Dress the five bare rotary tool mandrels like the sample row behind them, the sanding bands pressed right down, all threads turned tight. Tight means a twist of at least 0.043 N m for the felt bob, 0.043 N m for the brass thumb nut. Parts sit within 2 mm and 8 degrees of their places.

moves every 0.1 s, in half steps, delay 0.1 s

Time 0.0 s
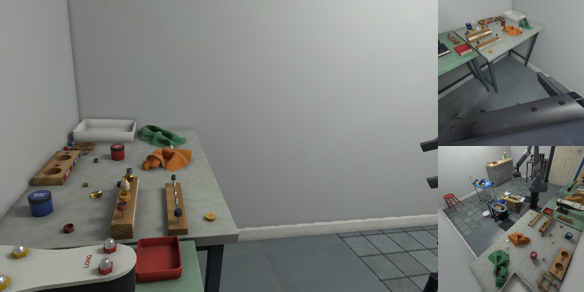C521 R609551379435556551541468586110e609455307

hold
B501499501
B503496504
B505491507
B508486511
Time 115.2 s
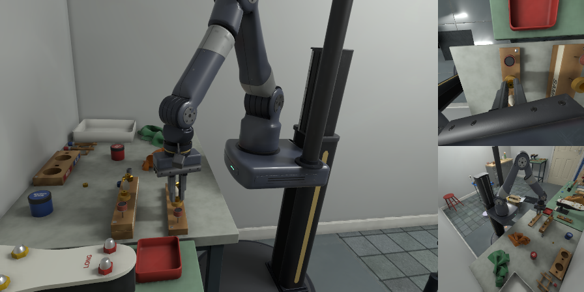C521 R478599405501600500410501456014e508470441

R503500499500536500500
R503500499500542500500
R503500499501538503500
R503500499501524503504
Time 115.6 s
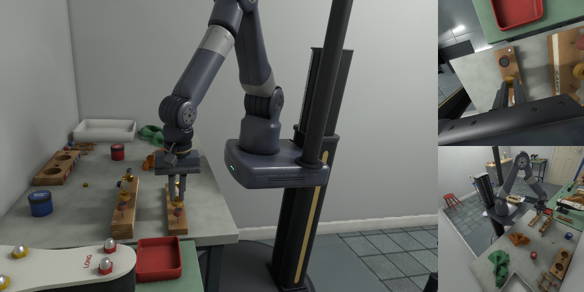C521 R478599405500600500402500482013e509470441

R503500497500508500500
hold
hold
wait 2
R503500499500520500500
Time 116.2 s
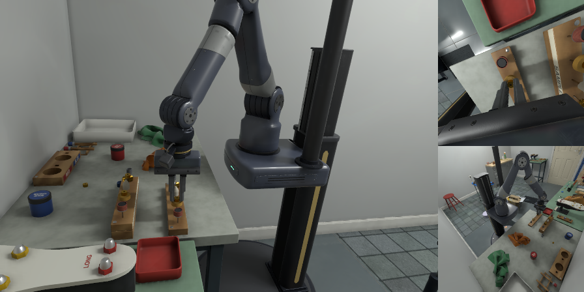C521 R478599405500600501401500486013e509470441

R503500499500536500500
R503500499500526500500
hold
hold
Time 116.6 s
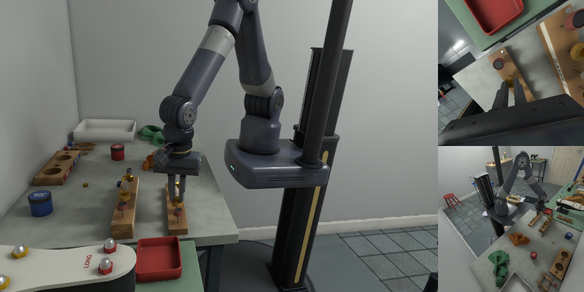C521 R478599405500600500400500503014e509470441

R503502499500502500510
R503502499500502500507
hold
hold
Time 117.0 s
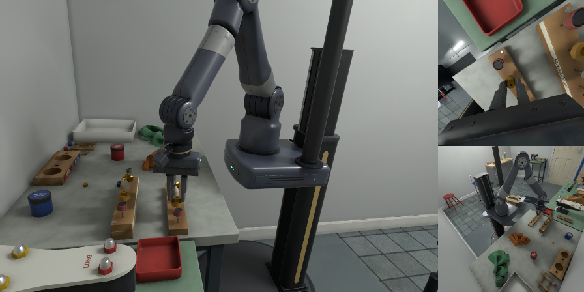C521 R478599405501600500400501503021e508470441

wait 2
R503494499500490500500
R503488499500478500500
R503480499500456500500
R501474498500434500500
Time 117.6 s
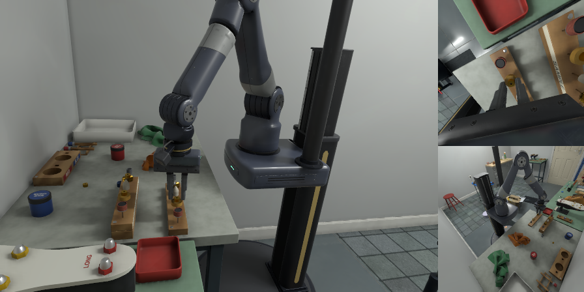C521 R478597405501600500401501486021e510469442

R496466501499424502500
R488462505498422506500
R474466511500422508500
R459472517501424509510
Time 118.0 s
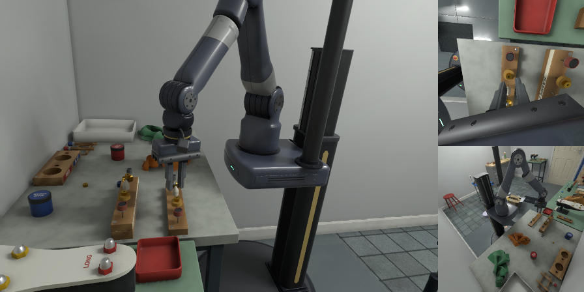C521 R475589407497600499426497433021e512465448

R447478523504424514500
R437484527506424521500
R433488527509422524500
R430492531514420523500
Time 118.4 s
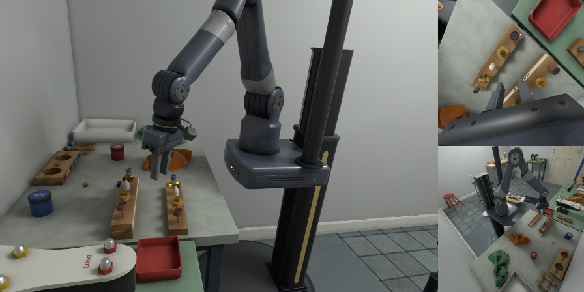C521 R461585413483599498476494403031e511463452

R432496531519420520500
R432498531523418520500
R432498529526420518500
R432498531531420516500
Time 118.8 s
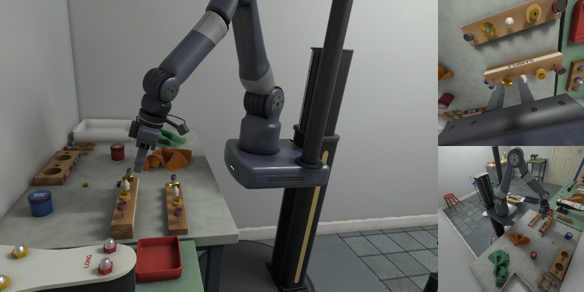C521 R446584420470595500535511407031e507464454

R432500531535418515500
R434502532539420516500
R434502530541420517500
R437504529545420516500
